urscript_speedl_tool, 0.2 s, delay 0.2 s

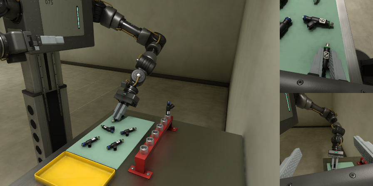R -277 74 587, 49 7 87, 85 -23 -47, 110. L -97 416 781, -44 73 -53, -77 0 64, 14. Camera 438, 1 36 93, 100 -2 0

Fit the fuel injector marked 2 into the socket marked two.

speedl(in_tool([0.000, 0.000, 0.000, 0.00, 0.00, 0.00]), a=5) # right
rq_move(0) # right
speedl(in_tool([0.052, -0.038, -0.067, 0.01, -0.42, 0.42]), a=5) # left
rq_move(254) # left
